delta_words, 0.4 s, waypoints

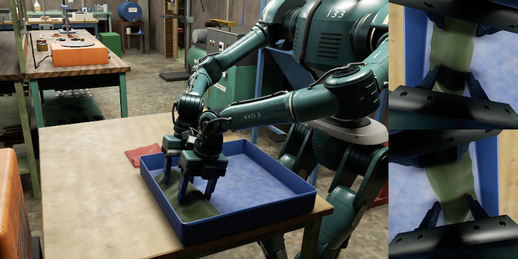R -36 491 858, -14 98 -15, -90 -19 -39, 63. L 8 491 772, -22 98 0, 91 20 37, 63. Base. Camera 518, 1 37 93, 100 -2 0

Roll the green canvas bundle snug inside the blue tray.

R left 1 down 4 near 1 tipaway 2 tipright 5 L left 1 down 3 near 1 tipaway 2 tipright 5 B500500500
